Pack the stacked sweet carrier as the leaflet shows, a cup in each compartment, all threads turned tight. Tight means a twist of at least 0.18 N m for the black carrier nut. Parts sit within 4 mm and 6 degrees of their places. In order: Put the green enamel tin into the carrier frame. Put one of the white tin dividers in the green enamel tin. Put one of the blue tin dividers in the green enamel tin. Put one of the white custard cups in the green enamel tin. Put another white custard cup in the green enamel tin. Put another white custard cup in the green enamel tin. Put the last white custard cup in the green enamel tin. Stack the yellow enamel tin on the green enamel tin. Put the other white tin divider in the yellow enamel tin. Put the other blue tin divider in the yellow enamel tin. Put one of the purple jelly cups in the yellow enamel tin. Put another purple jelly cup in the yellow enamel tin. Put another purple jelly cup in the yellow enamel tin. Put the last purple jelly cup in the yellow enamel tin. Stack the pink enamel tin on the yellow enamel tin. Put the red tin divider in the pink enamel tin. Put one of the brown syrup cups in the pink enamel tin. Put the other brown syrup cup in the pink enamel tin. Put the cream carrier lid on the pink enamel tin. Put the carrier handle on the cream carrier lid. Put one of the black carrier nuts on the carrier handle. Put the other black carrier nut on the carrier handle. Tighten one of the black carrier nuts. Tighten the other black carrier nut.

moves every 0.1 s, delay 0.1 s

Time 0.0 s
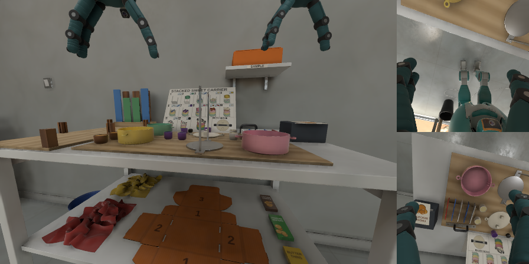C508 R560462340500600500400500491126t500425646i512574647m488574647e604426285 L457470325500600500600500509126t500575645i512426647m488426647e401427279 E495508

hold
R500497500e501503503 L500497500
R500491499e503505507 L500491499e498503505
R500484499e503502508 L501483499501500500500e498502508
R500478499501500500500e501496507 L500478500e500495506
R500472499e498492507 L500472499e502489503
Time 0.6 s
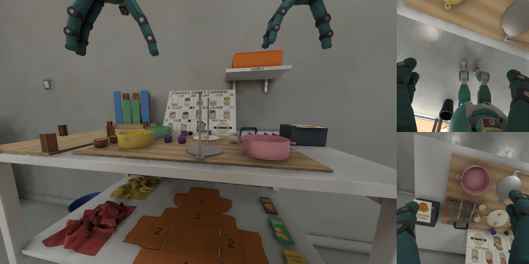C509 R560457336500600500400500492126t500425646i512574647m488574647e604427282 L458465321500600501600500508126t500575645i512426647m488426647e400427278 E495508

R501470498e497488505 L500471498501500500500e503486502
R500473499500500500500e497485502 L500473499e503483499
R500477499501500500500e497483499 L500477499e503481497
R500481499e498482497 L501481499e504483497
R500481499e497481496 L500481499e503483496
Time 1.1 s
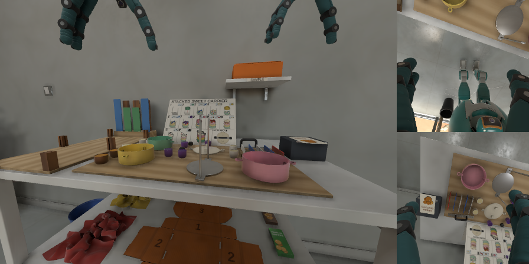C508 R561454335500600502400500493126t500425646i512574647m488574647e603431283 L458462321500600502600500507126t500575645i512426647m488426647e403431278 E495508

R500479499e496478495 L500479500e504481494
R500479499e494477493 L500479499e506481492
R500480500e493478493 L500480500e507481492
R499485501e491482494 L500484501e508485492
R499492503499500500500e489487495 L499492503499500500500e509489492
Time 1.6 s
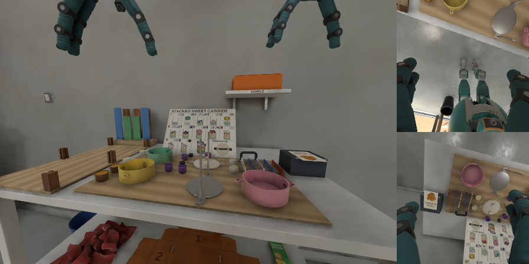C509 R564460329500600502400500492126t500425646i512574647m488574647e603438276 L461468315500600502600500508126t500575645i512426647m488426647e409439269 E495508

R499498505498500500500e490490495 L500498504499500500500e509494493
R500507505498500500500 L500507504498500500500e505503500
Le501506503
R500500501500500500500
hold
